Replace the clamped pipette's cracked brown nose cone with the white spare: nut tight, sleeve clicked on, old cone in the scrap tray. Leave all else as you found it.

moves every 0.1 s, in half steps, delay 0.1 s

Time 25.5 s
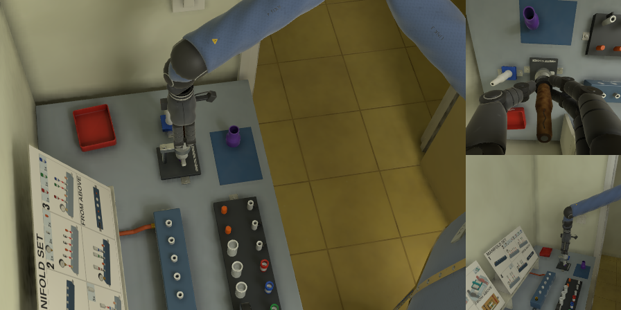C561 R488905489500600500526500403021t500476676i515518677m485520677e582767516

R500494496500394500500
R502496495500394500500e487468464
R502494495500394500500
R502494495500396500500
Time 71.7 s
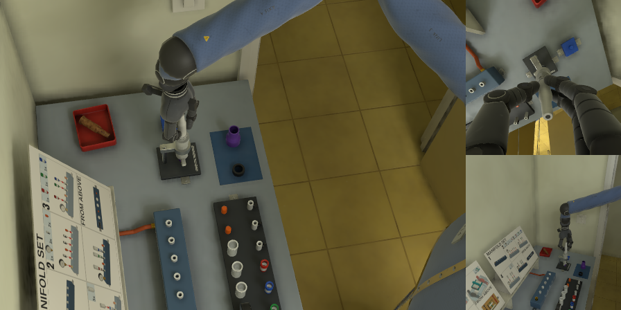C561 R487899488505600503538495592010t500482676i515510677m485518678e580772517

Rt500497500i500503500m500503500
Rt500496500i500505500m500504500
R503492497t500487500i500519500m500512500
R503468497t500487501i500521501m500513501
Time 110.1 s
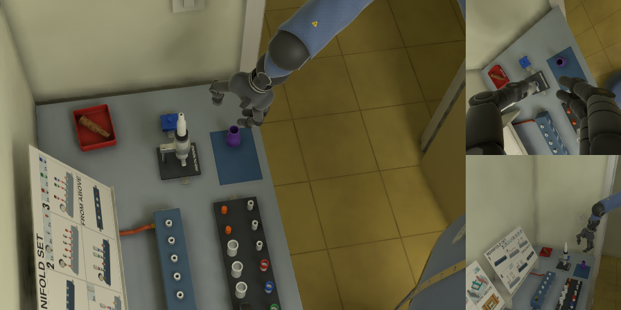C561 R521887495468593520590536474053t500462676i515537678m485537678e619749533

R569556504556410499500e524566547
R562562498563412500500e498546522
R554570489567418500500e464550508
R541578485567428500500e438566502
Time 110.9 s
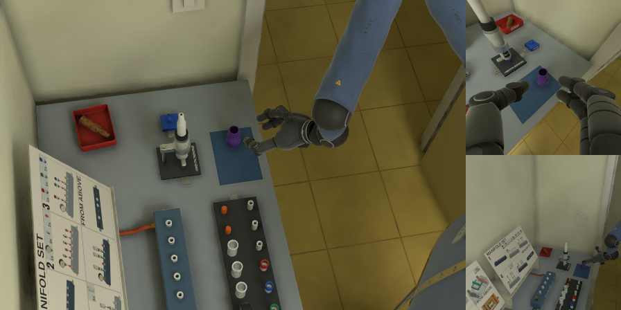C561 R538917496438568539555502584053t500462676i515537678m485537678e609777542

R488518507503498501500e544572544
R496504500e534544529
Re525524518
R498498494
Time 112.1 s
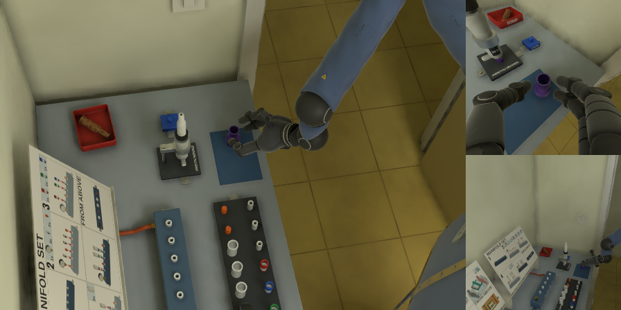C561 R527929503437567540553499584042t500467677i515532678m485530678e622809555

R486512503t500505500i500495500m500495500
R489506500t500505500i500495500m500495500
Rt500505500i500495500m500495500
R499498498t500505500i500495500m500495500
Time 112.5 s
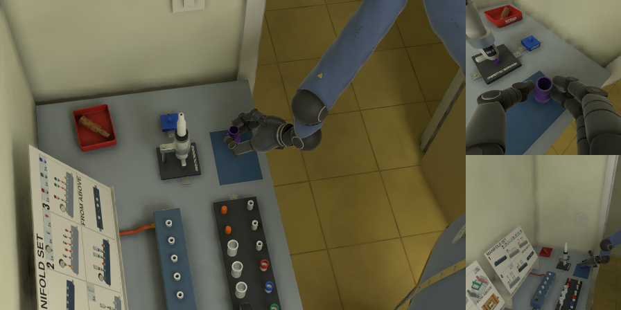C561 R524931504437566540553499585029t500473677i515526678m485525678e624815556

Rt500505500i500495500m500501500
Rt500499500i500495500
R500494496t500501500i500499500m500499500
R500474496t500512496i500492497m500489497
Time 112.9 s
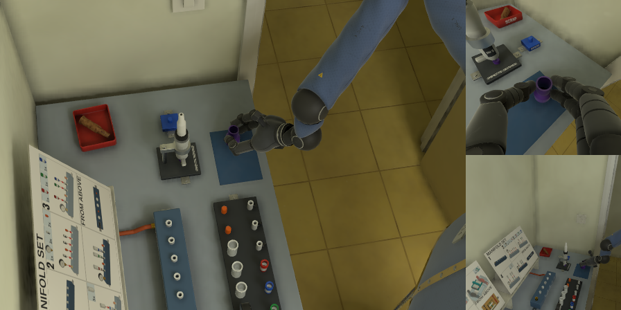C561 R524931504437566540553499585026t500475677i515521678m485525678e625815557

R498446496t500525490i500484494m500481494
R490420491499498498500t500531485i500477490m500477491
R479406487500496496500t500529486e494436492
R466398481501494491500i500476490m500477491e482422483
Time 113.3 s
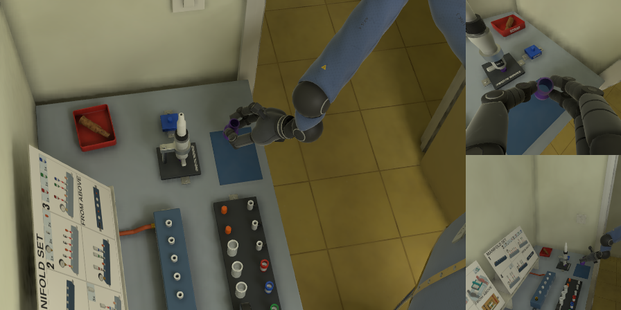C561 R523919503436567539552500586019t500479676i515521678m485521678e626809557

R460396477500492489500e481420480
R458396476500492489500
R459396478500494489500
R457396479500494489500
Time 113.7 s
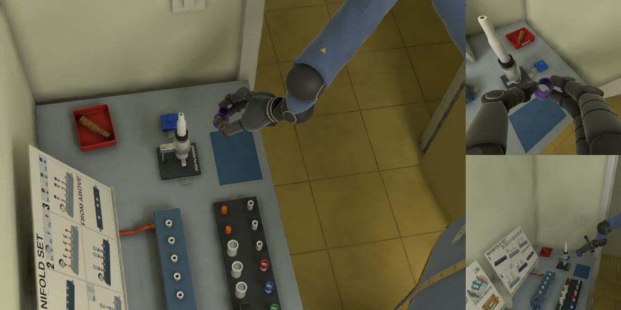C561 R514899500439571535547497588019t500479676i515520678m485521678e622792553

R456396477500492489500e490434476
R455400475500492489500e489436474
R450404473501492491500e481444471
R439422469501494493500
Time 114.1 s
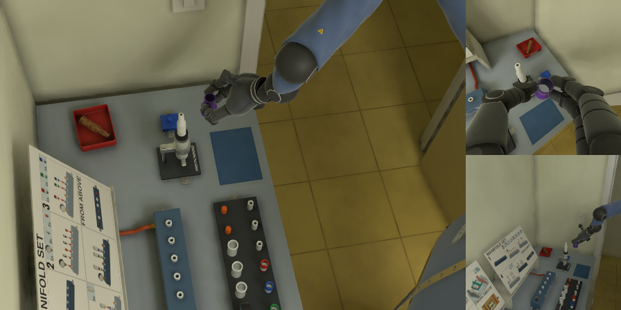C561 R504878495443576531541494591019t500479676i515520678m485521678e619778547

R432444465500496494500
R436474466
R450492473500498500500
R474498485
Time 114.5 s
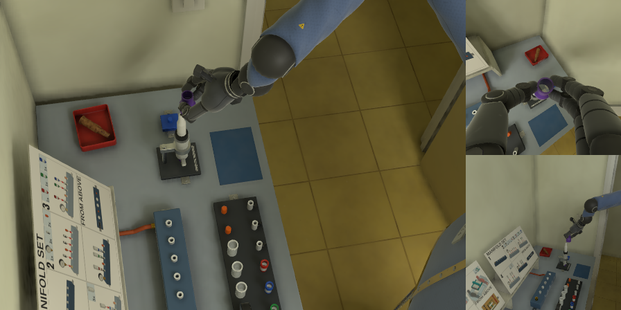C561 R491869489445578529538492592019t500479676i515520678m485521678e609770539

hold
hold
hold
R497516493
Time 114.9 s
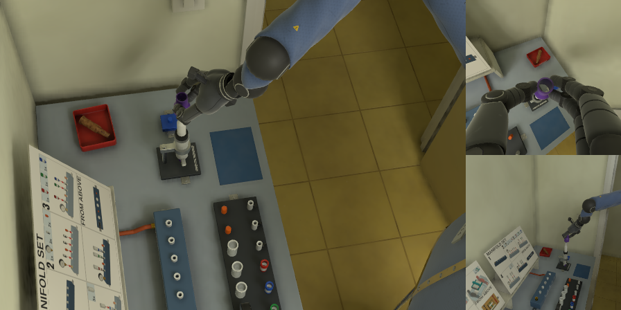C561 R489868488444578529538493592019t500479676i515520678m485521678e607771538

R494536492
R495556493e484532504
R499566498500500500500
R501570497
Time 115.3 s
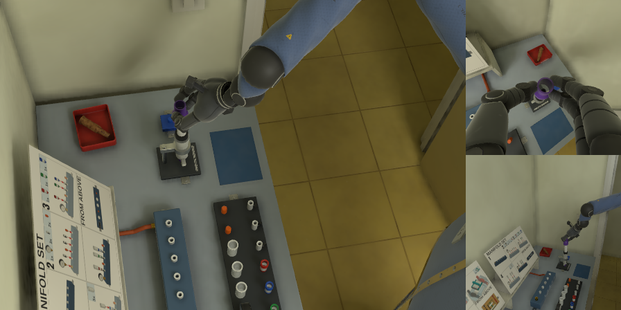C561 R488878487444578529538492592019t500479676i515520678m485521678e604774537

R503564497
R503554497
R501542497
R500530496
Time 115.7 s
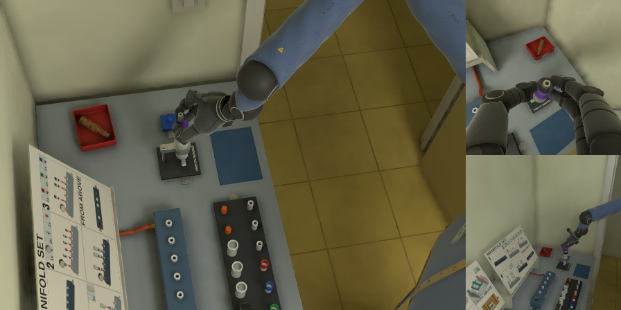C561 R488891487444578529538493592019t500479676i515520678m485521678e601783538

R501524497
R501514497
R501504497e500504500
R500498496
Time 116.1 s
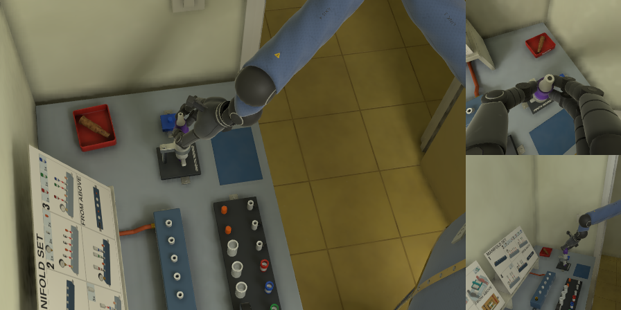C561 R488896487444578529538493592019t500479676i515521678m485521678e600787539

hold
hold
R499504498
R501512497
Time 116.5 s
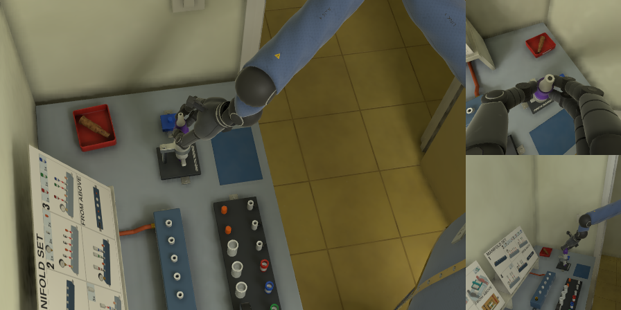C561 R488896487444578529538493592019t500479676i515521678m485521678e600786538

R501516497
R498516496
R498520496
R499524498
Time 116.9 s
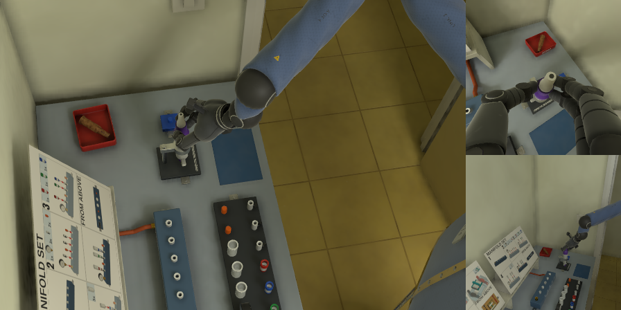C561 R488898487444578529538492592019t500480675i515521678m485522678e599787539

R499524498
hold
hold
R497514499
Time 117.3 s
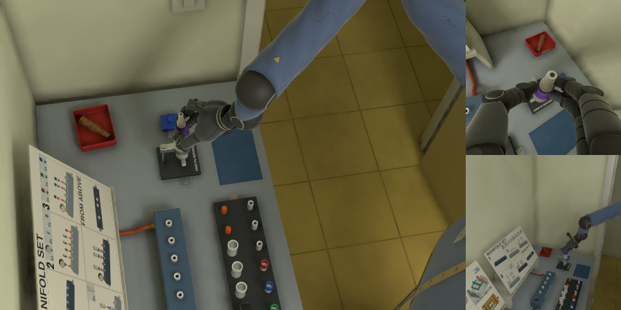C561 R488899487444577530538492592019t500480675i515521678m485522677e598788538

R497504499
R499496498
R499492498
R499490498
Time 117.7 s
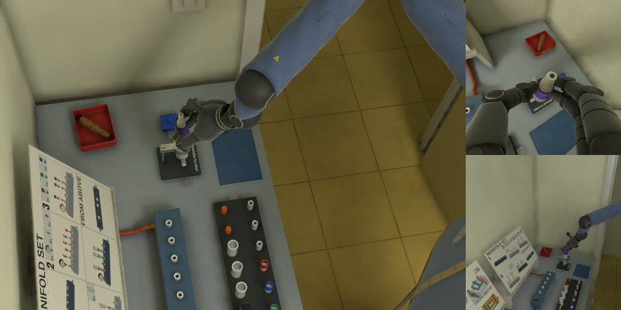C561 R488898487445578529538492592019t500480675i515521678m485522677e599788538

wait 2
R498494496t500515494i500488496m500488496
R498496496t500501500i500499500m500499500
Rt500499500i500501500m500501500
Rt500498500i500502500m500502500
R497498499t500497499i500503499m500503499
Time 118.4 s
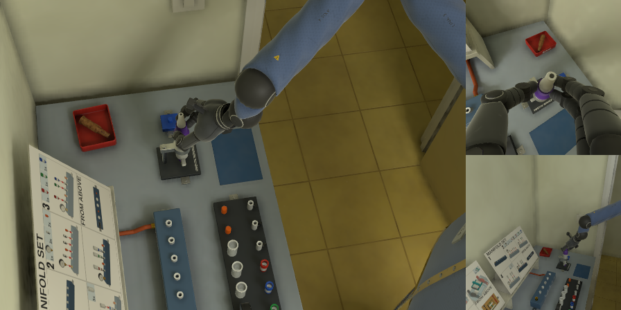C561 R488898487445578529538493592022t500478676i515523678m485523678e599788539

R501496497t500492500i500508500m500508500
R514482492t500482501i500516500m500518500
R526464485t500479501i500520500m500520500
R539444480500500504500m500513500e523466503
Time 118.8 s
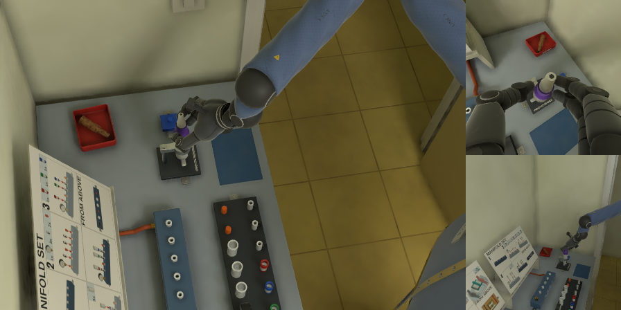C561 R489897487444578529538493592040t500469676i515531678m485532678e600787539

R550432475500500506500
R556424473502500510500t500497500
R558422474502500514500
R555424477501500519500
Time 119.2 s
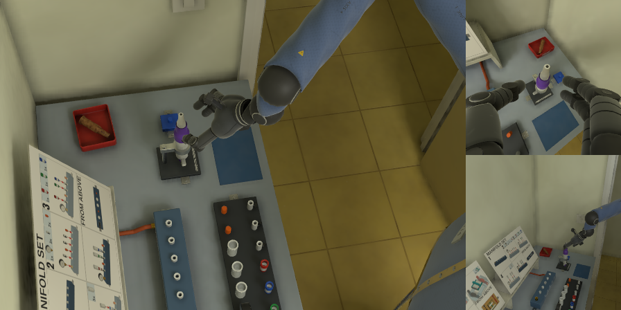C561 R499884482440575529538494592069t500454676i515545678m485545678e606778540

R553432480501502519500e538466508
R544444482502502516500e531468507
R533456484503500512500
R515476489500500506500
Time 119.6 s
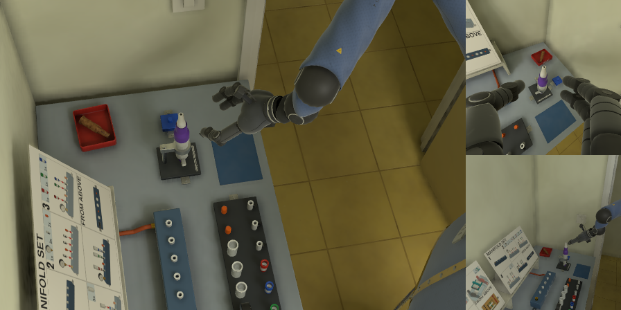C561 R509869478431566530539499592070t500453676i515546678m485545678e613770541

hold
hold
hold
hold
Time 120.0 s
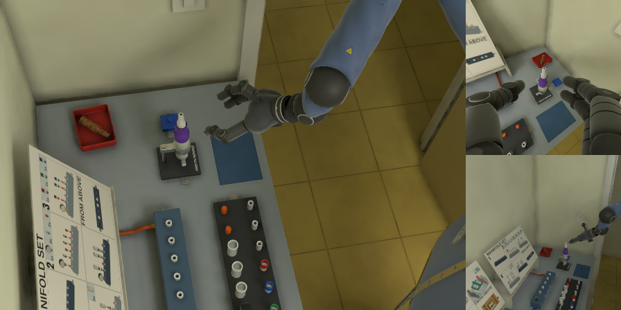C561 R511866478429564530539500592070t500453676i515546678m485545678e615768541

hold
hold
R503498497
hold
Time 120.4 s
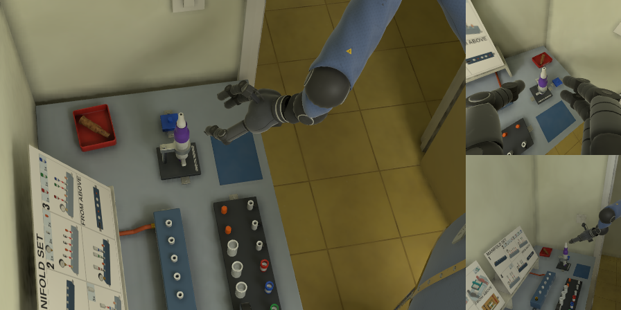C561 R511866478429564530539500592070t500453676i515546678m485545678e615768541

hold
hold
hold
hold
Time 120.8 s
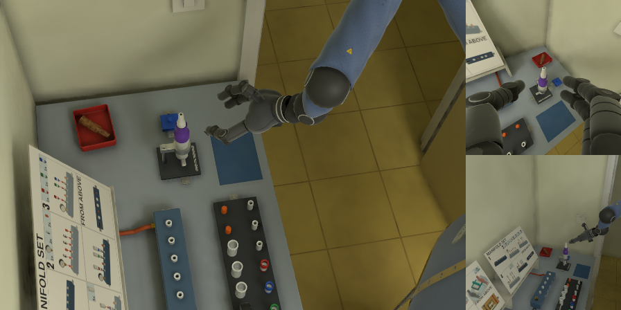C561 R511866478429564530539500592070t500453676i515546678m485545678e615768541

done
